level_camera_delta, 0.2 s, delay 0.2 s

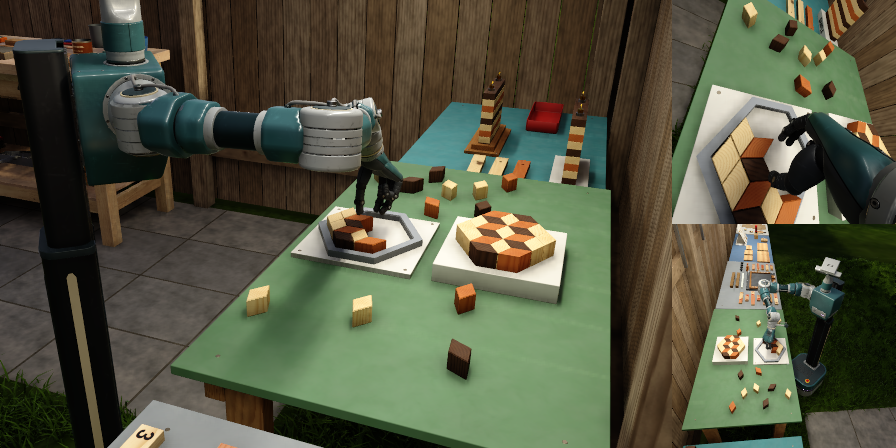R 83 571 1346, -17 97 -16, 71 23 66, 48, tips 15 16 124, 24 78 126, 6 79 125, -10 40 66, -21 39 59. Base. Camera 650, 1 41 91, 100 -1 0

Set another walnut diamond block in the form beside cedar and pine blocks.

R527491397506527492501t500499500i500500500m500500500r500500500l500500500 B500500500
